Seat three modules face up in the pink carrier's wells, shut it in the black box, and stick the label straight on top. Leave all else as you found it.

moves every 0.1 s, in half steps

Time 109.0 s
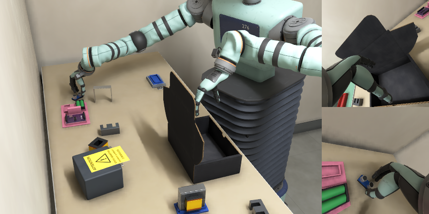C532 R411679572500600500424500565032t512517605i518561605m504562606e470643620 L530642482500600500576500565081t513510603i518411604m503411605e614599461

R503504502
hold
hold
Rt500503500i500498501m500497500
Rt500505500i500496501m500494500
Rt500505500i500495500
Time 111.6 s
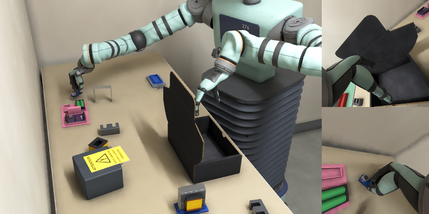C532 R410675570500600500420500560008t512528604i518548606m503548605e469642619 L530642482500600500576500565081t513510603i518411604m503411605e614599461

R495476476500472500500
R490482473498468499500
R489486472500466500500
R489490472500466500500
R490490470500466500500
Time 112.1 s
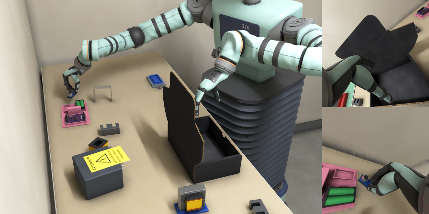C532 R407672562500600501406500533008t512528604i518548606m503548605e467638619 L530642482500600500576500565081t513510603i518411604m503411605e614599461

R492490471497464500500
R492492471497464500500e493484500
R493492472499466502500e494484495
R493494472500466500500
R495494474500466500500
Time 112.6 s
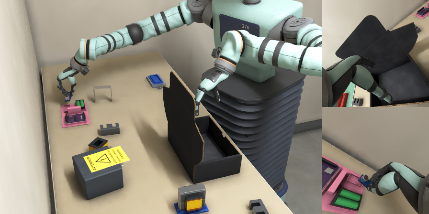C532 R404671554500600501400500500008t512528604i518548606m503548605e466634619 L530642482500600500576500565081t513510603i518411604m503411605e614599461

R497494478497466500500
R496494482497468500500
R497494488500470500500
R499494492500478500500
R500496497500488500500
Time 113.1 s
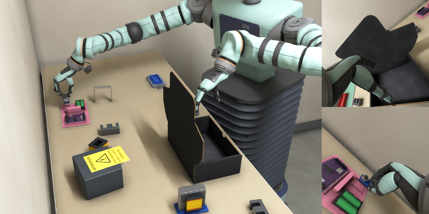C532 R403670550500600500403500475008t512528604i518548606m503548605e466633619 L530642482500600500576500565081t513510603i518411604m503411605e614599461

R501496498499494502500
hold
hold
hold
R503506502498502499500
R503518502500504497500
